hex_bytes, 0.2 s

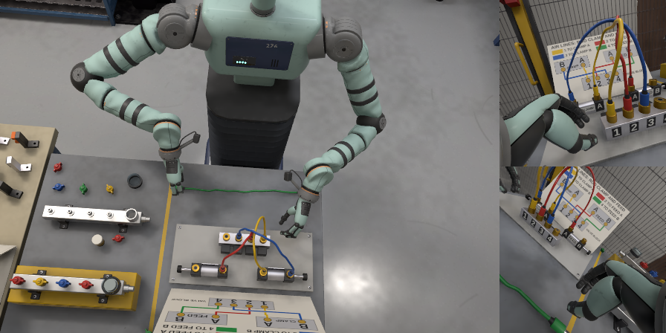R -143 1182 470, 12 99 -4, -3 -4 -100, 23, tips 13 21 104, 18 57 105, 4 57 105. L 177 1193 343, -55 81 -22, -15 17 97, 21, tips 12 -22 105, 18 -56 105, 3 -57 105. Base. Camera 2120, 6 91 41, 100 -6 0

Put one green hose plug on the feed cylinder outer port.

7467438937F668A7E1B6080080080080080080080080080081A7DE80E800800800BA8800800800800800800800800800800800800
